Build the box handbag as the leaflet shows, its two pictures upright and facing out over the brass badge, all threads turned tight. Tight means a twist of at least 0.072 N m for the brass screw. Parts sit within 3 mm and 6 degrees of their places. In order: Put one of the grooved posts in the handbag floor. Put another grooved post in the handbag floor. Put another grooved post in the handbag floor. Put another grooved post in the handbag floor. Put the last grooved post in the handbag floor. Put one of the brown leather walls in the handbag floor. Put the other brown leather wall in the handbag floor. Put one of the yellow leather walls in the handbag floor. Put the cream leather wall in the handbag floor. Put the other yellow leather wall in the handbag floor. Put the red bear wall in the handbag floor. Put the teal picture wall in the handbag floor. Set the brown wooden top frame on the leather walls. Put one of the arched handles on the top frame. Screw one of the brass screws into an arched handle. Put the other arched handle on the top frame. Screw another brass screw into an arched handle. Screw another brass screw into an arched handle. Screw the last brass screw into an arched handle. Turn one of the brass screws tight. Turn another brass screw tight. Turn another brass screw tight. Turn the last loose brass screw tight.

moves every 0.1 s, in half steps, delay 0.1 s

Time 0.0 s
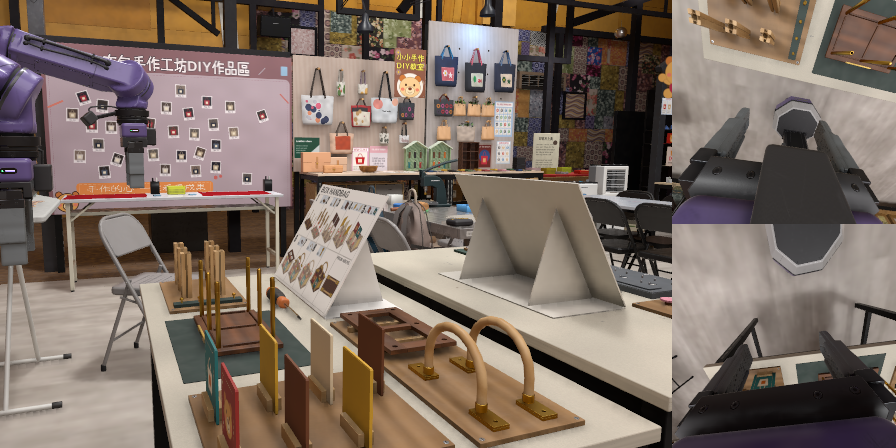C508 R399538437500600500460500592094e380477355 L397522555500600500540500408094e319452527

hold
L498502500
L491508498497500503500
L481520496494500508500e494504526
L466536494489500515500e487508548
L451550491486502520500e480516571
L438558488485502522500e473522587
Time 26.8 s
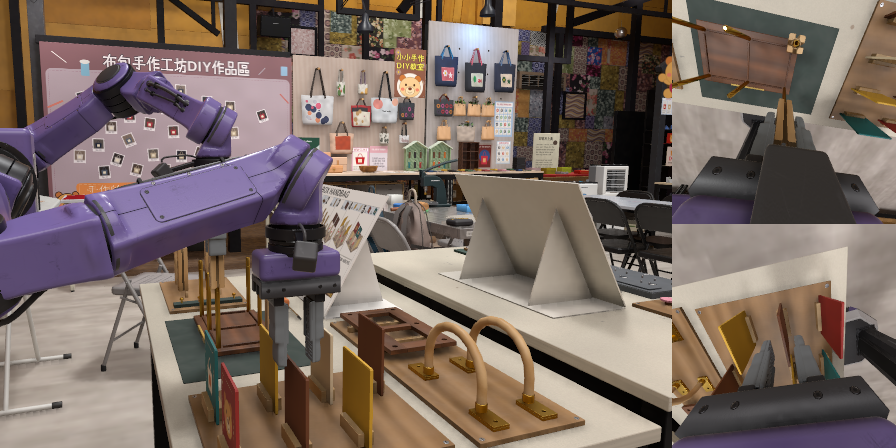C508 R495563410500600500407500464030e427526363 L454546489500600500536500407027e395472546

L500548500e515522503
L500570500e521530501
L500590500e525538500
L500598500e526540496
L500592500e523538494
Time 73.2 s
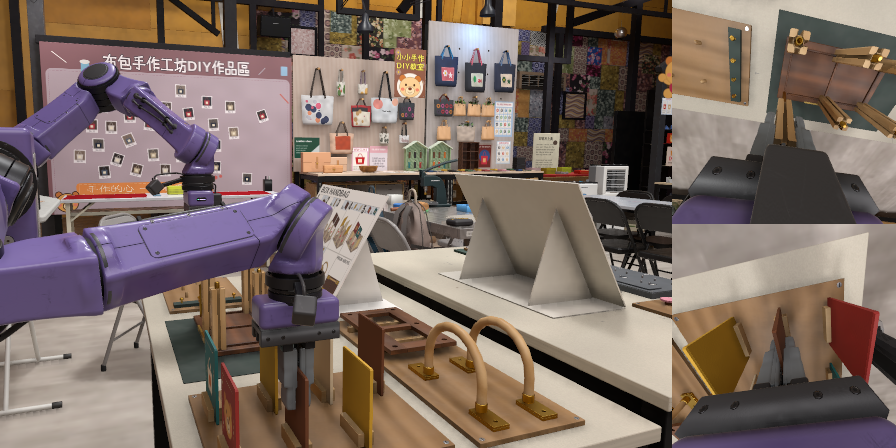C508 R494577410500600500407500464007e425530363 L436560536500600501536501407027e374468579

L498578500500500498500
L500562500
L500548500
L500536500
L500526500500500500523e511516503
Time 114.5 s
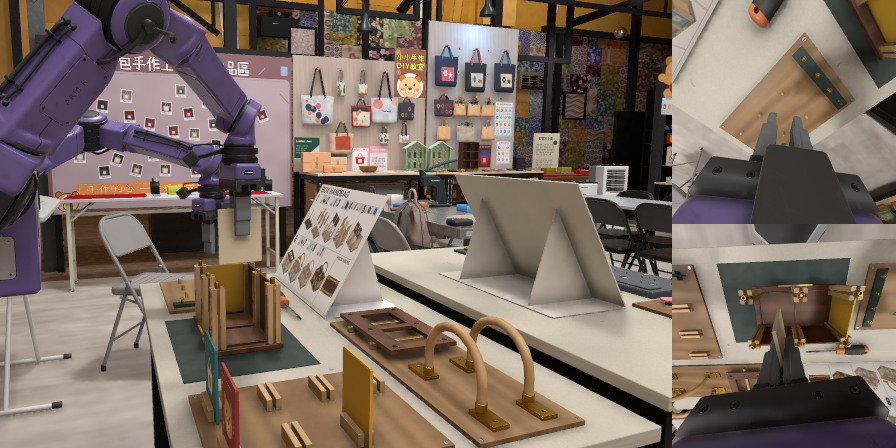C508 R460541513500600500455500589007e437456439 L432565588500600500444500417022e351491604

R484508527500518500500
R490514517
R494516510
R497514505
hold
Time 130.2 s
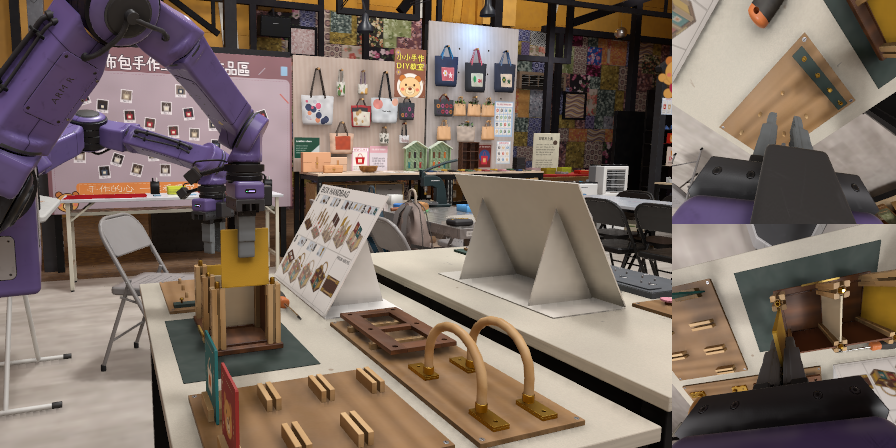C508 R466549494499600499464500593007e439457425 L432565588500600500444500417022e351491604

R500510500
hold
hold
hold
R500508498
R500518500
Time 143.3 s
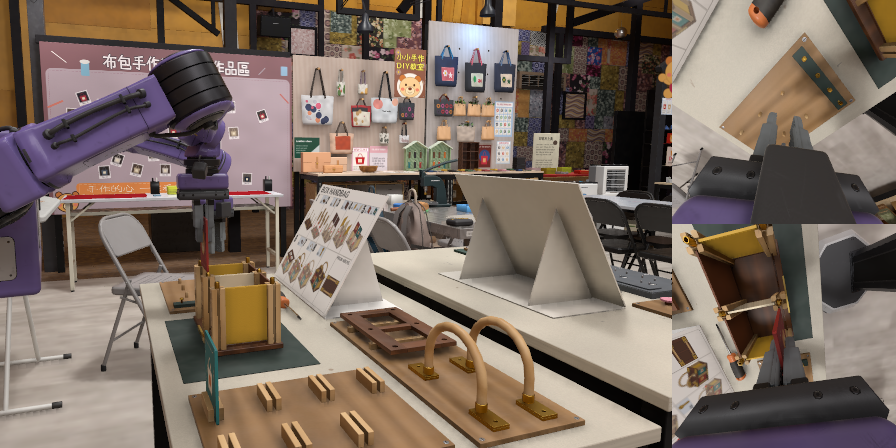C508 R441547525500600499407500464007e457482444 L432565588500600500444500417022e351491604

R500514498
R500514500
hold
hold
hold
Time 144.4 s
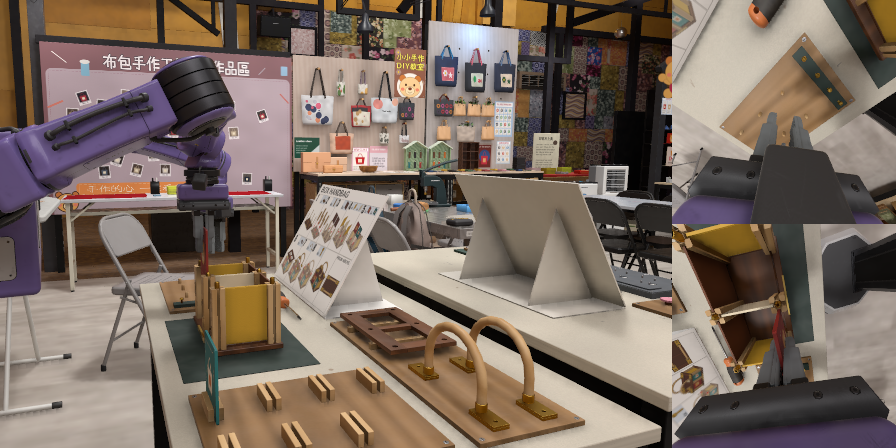C508 R441554525500600498407500464007e458485445 L432564588500600500444500417022e351491604

R500584500e515544511
R500578500e513540509
R500566500e509534510
R500552500
R500540500
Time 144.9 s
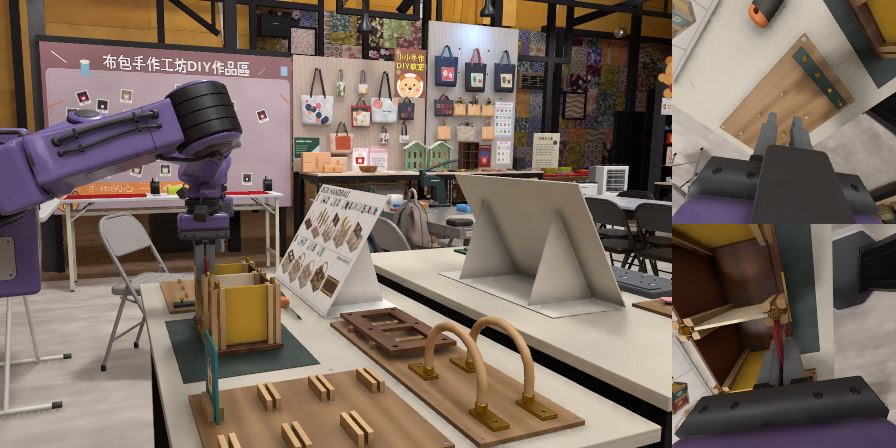C508 R441569525500600499407500464007e460493447 L432564588500600500444500417022e351491604

R500530500
R500524500500500500523
R500516500
hold
hold
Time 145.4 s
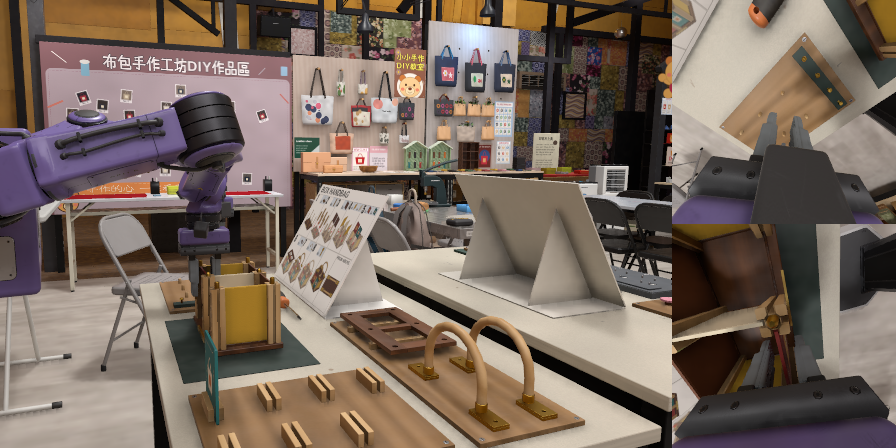C508 R441574525500600499407500464030e461495448 L432565588500600500444500417022e351491604

hold
hold
R500490500
R500476500
R500450500e496476491
R500430498e495470487
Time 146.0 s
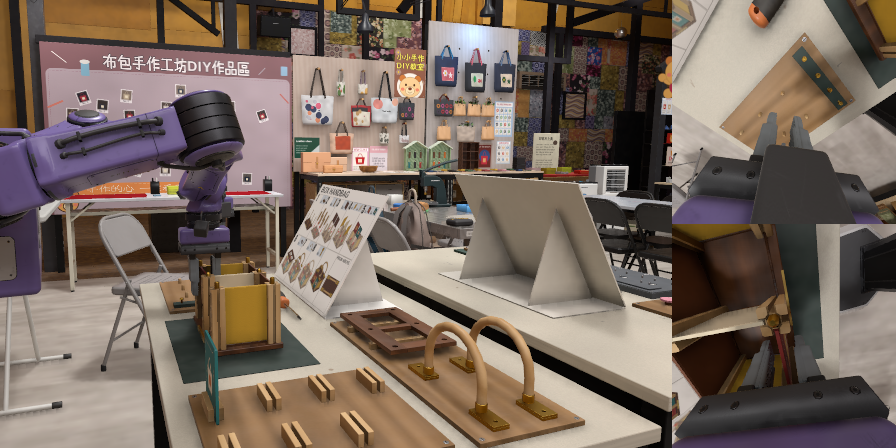C508 R441572525500600499407500464030e460493447 L432565588500600500444500417022e351491604

R502418491
R504418481
R511434452
R521450423e506474414
R528468393e510488387
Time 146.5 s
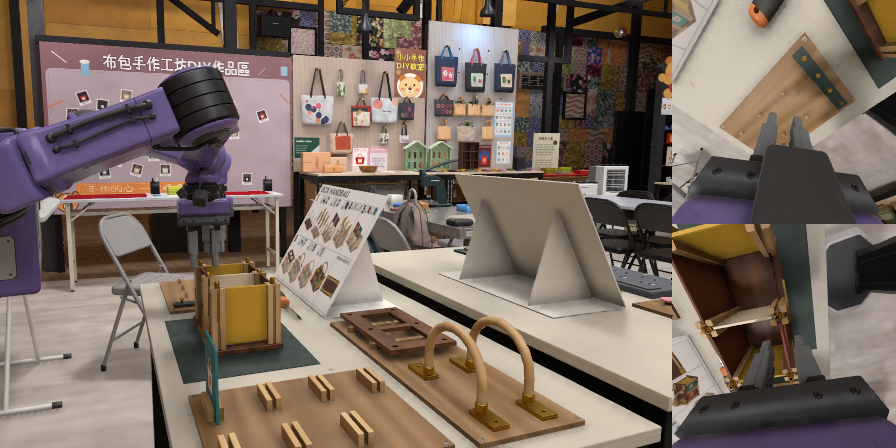C508 R442557519500600499407500464030e460486439 L432565588500600500444500417022e351491604

R535480372e509502366
R537490362e502510354
R538496357e492520348
R538502357500500500500e480528347
R538506357e469540345
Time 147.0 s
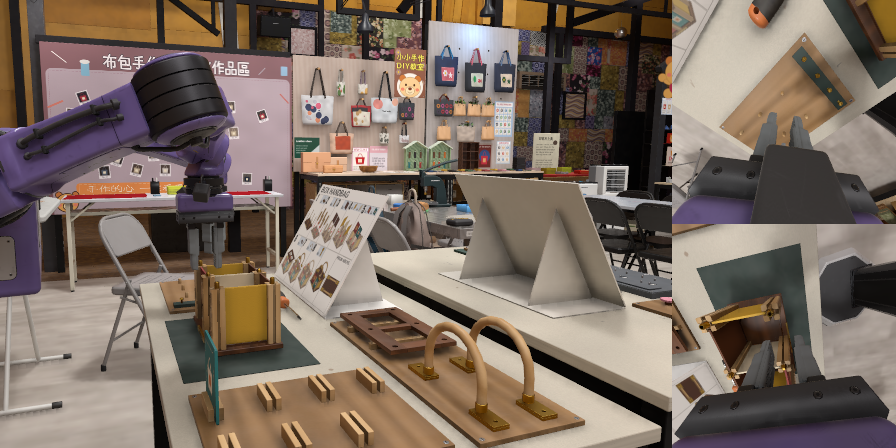C508 R449555493500600500407500464030e459488411 L432565588500600500444500417022e351491604

R538510357
R536512358
R538514357
R536514358
R538514357498500500500
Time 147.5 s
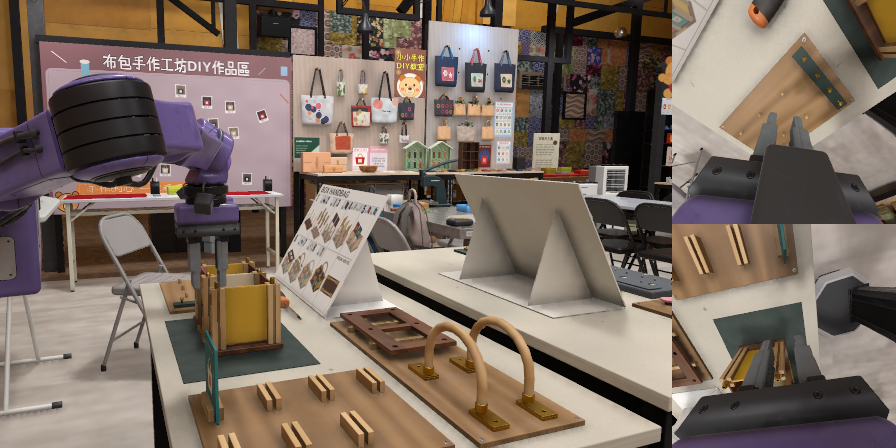C508 R457556465501600501407501464030e448499381 L432565588500600500444500417022e351491604

R536514358
R533514364
R530514378
R525518399
R520524421
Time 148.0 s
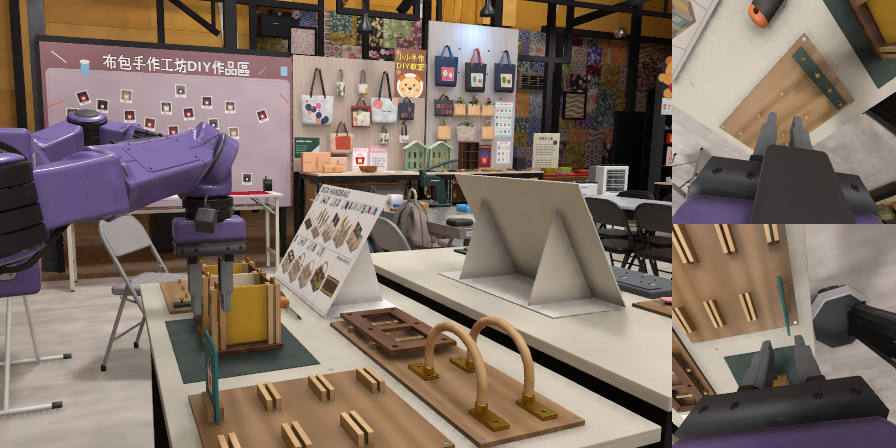C508 R463559440500600501407501464030e429516363 L432564588500600500444500417022e351491604

R515526449
R508524471
R503518489
hold
hold
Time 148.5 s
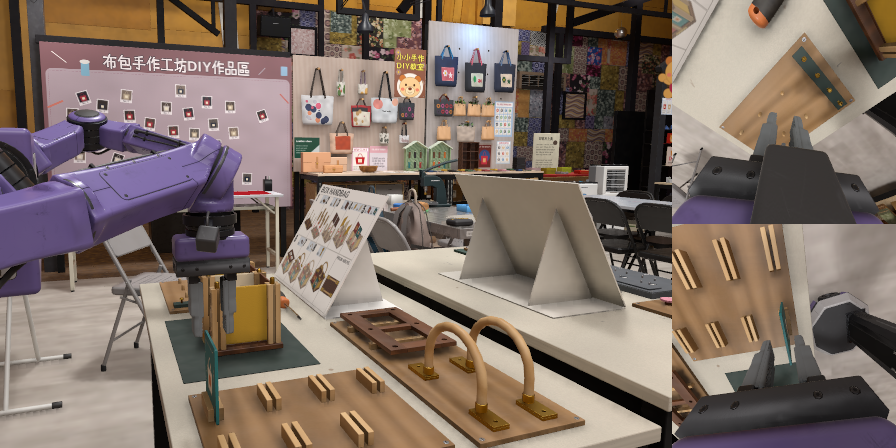C508 R465563433500600500407500464030e423521361 L432564588500600500444500417022e351491604

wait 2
R500508498
R498518499
R496538499
R493554498500502500500
R496562499
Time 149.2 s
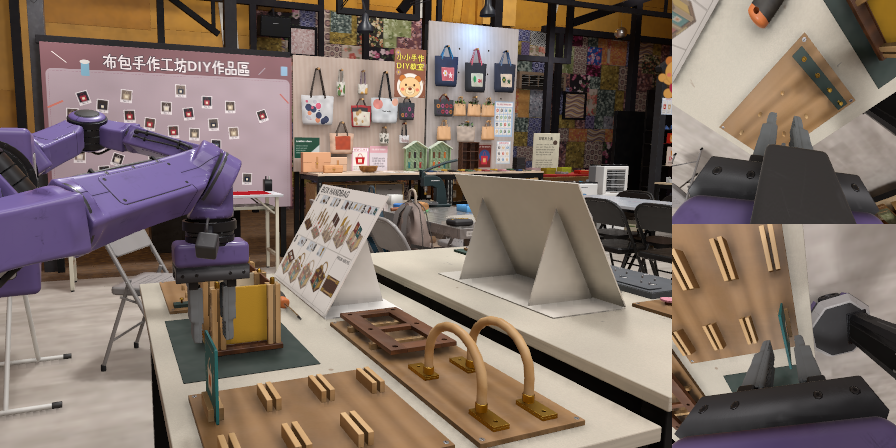C508 R464567433500600500407500464030e422522361 L432564588500600500444500417022e351491604

R498560499
R500546500
R500532500
R500518500502500500500
hold
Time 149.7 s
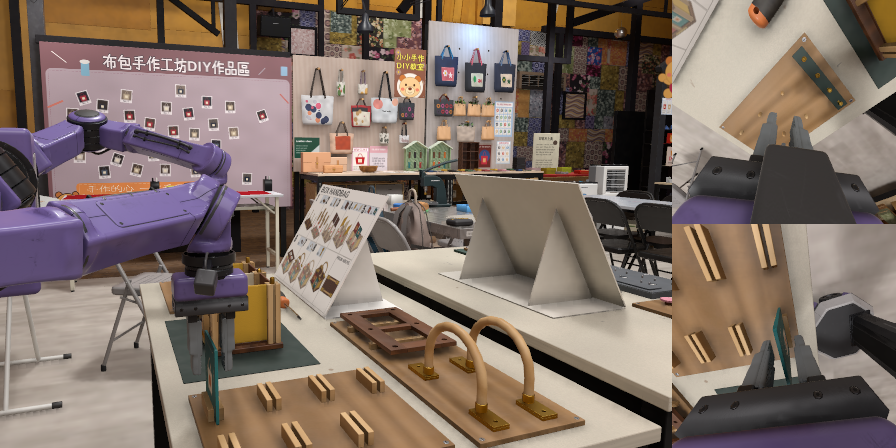C508 R464577433500600500406500465030e421523360 L432564588500600500444500417022e351491604

hold
R500500500500500500470
hold
hold
hold
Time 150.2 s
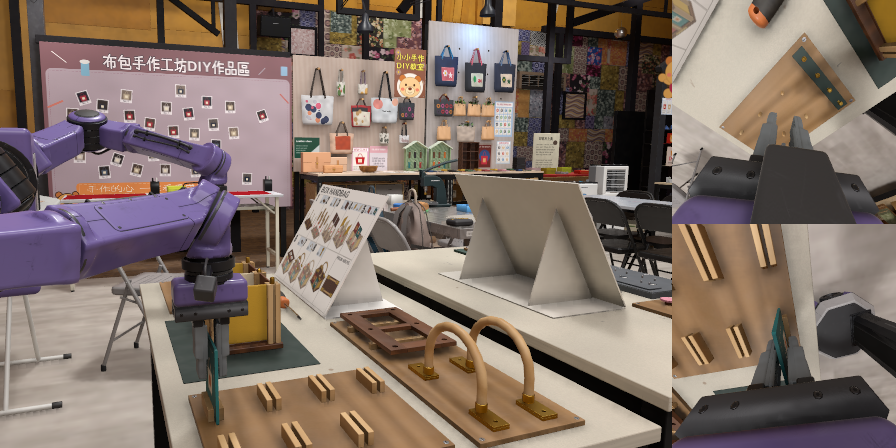C508 R464577433500600500406500465008e421523360 L432564588500600500444500417022e351491604

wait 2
R500488500
R499476502
R495452514
R493436530
R488422561
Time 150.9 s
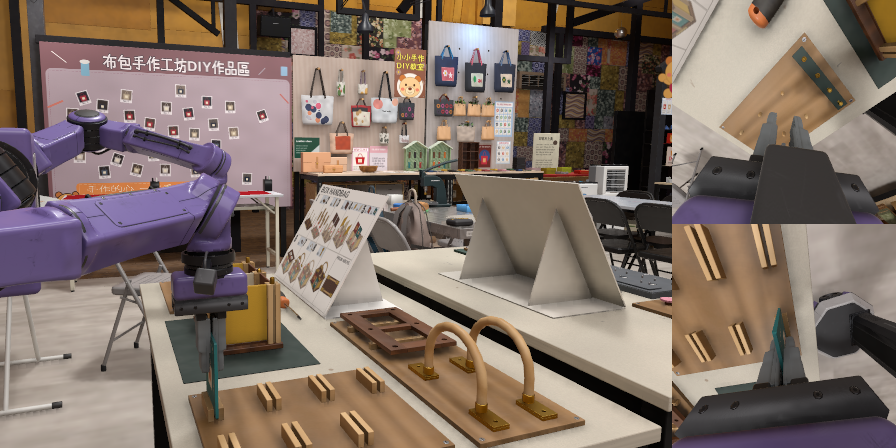C508 R464573434500600500406500465007e423522361 L432564588500600500444500417022e351491604

R480420589
R475418611
R473420620
R472418624e593398589
R472420624
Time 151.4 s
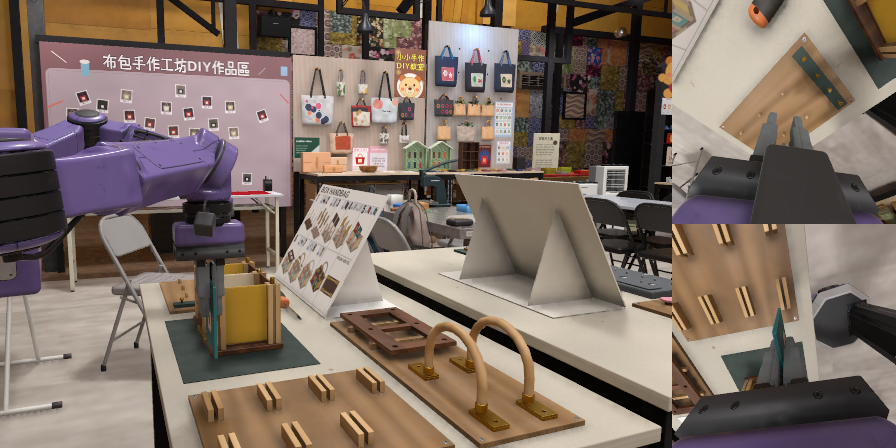C508 R460557452500600499406500465007e441504373 L432565588500600500444500417022e351491604

R469426629
R470434631
R469446637
R468460639e540426634
R469474635e534444632
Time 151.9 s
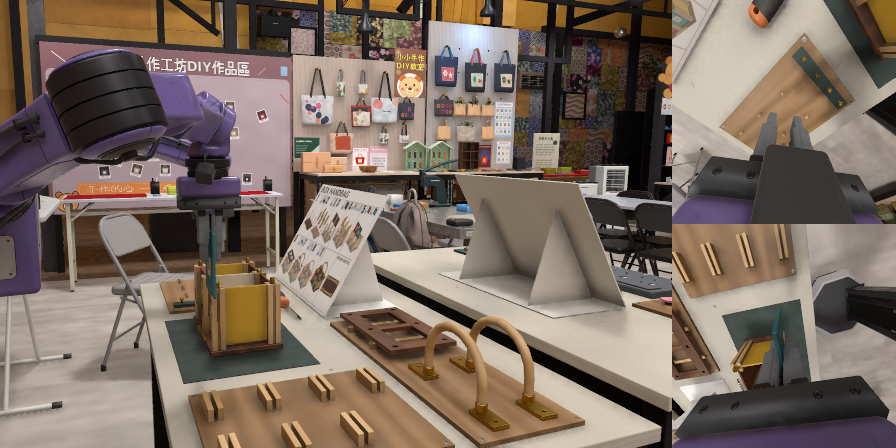C508 R454544477500600499406500465007e453485397 L432565588500600500444500417022e351490604

R472486624e526462623
R476498605
R483506582
R488514554
R495516530
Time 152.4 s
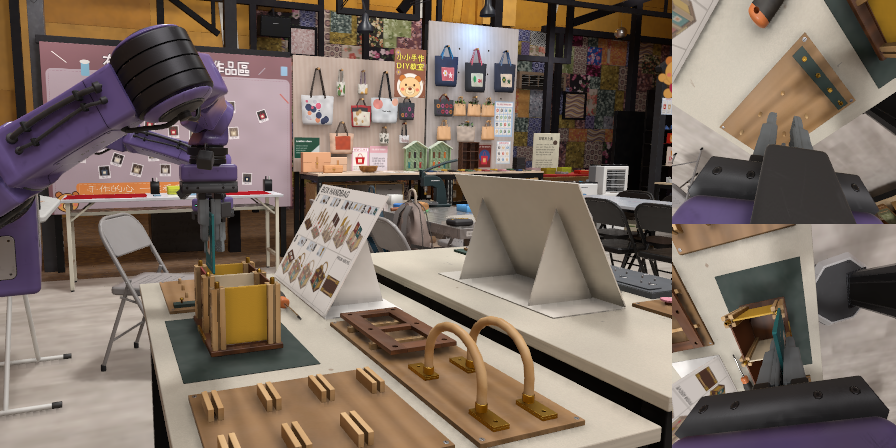C508 R449542499500600499406500465007e457479417 L432565588500600500444500417022e351491604

R499514513
hold
hold
R500502500
hold
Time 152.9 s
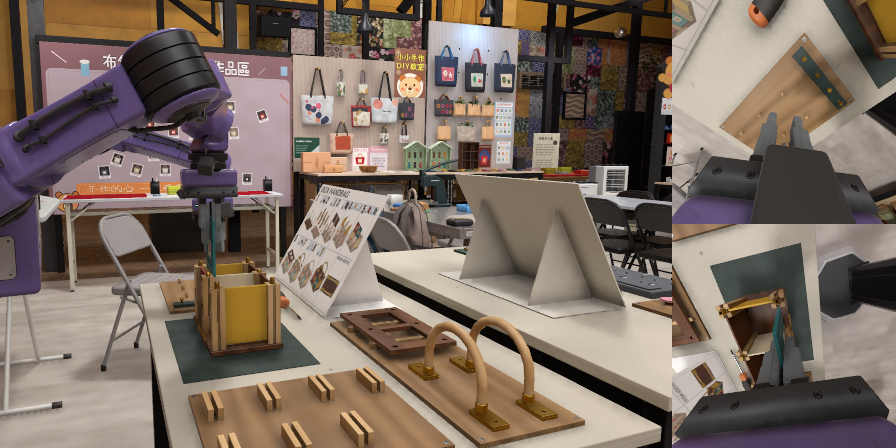C508 R449544502500600500406500465007e457480418 L432565588500600500444500417022e351491604

hold
R502502500
R501506498498498499500
R503510497
R501514498
R502514500
R500514500
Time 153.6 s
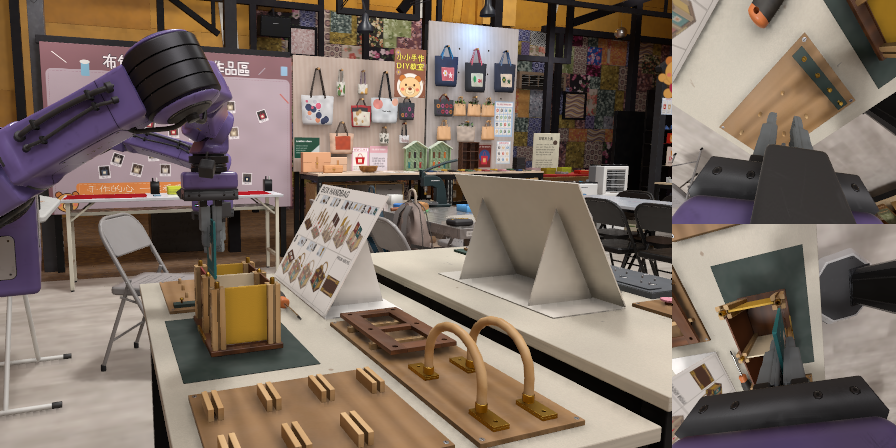C508 R449546501501600499407500464007e458481419 L432565588500600500444500417022e351491604

R500514500
R500516500
R500516500
R500516500
R500514500
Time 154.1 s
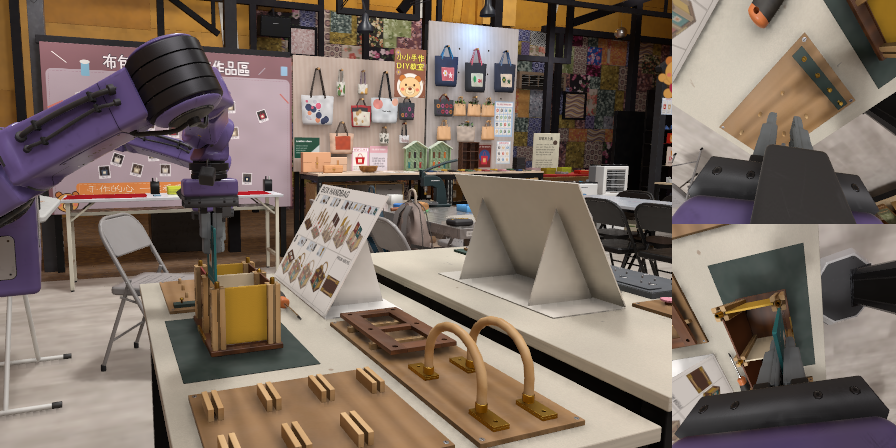C508 R450549501501600499407500464007e458482419 L432565588500600500444500417022e351491604

R500512500e506512501
hold
hold
hold
hold
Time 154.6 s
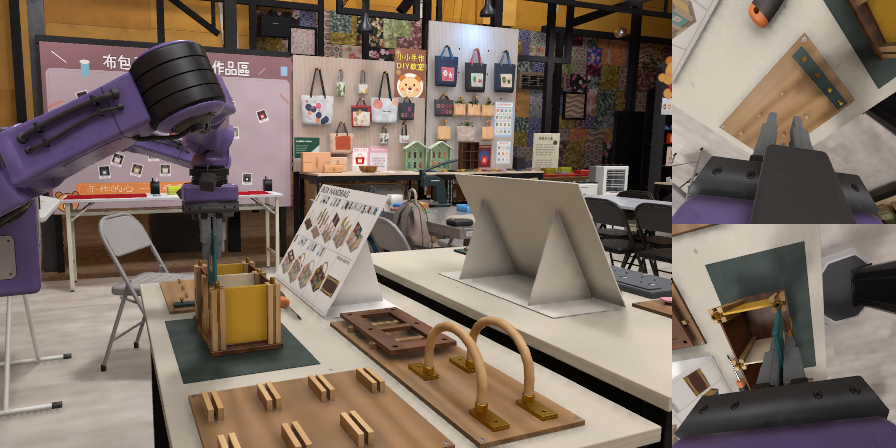C508 R450551501501600499407500464007e459483419 L432565588500600500444500417022e351490604

R500508500
R500518500
R500540500
R500560500
R500576500e516538506
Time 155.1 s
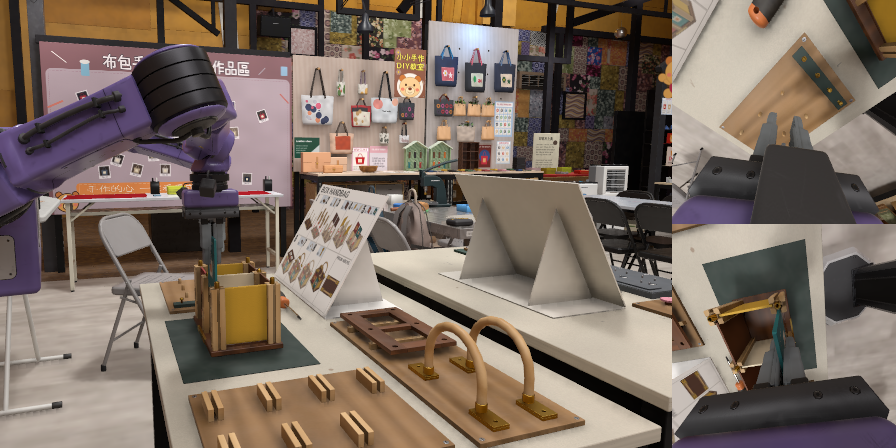C508 R450555501501600499407500464007e460485420 L432564588500600500444500417022e351490604

R500584498
R500578500
R500566498
R500552500
R500540500
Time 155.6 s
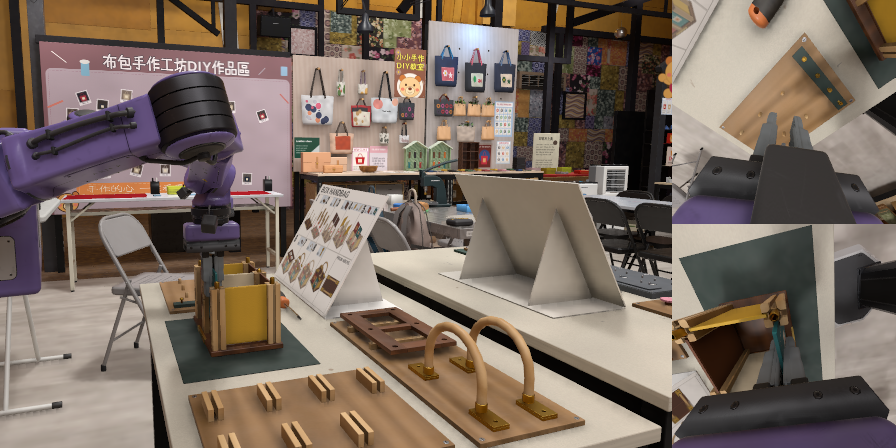C508 R450570501501600499407500464007e463492422 L432564588500600500444500417022e351491604

R500530500
R500524500500500500523
hold
R500508500
hold
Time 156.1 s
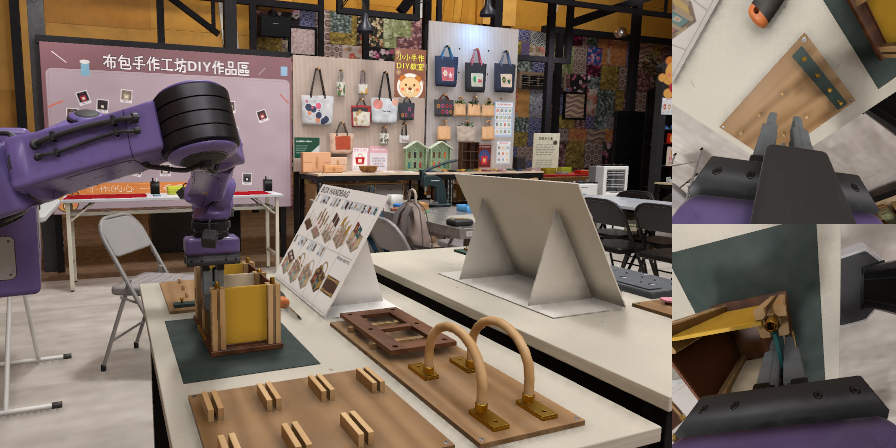C508 R450574501501600499407500464007e463494423 L432564588500600500444500417022e351491604

hold
hold
hold
hold
hold
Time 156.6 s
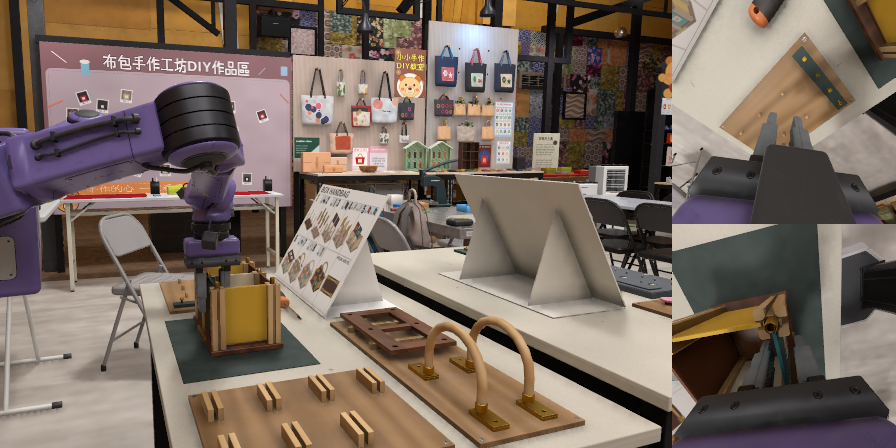C508 R450575501501600499407500464030e463494423 L432564588500600500444500417022e351491604

R500488500
R500476500e498494492
R500452500e494482491
R500434498e490474486
R500426498e488466486
R500432500e489468488
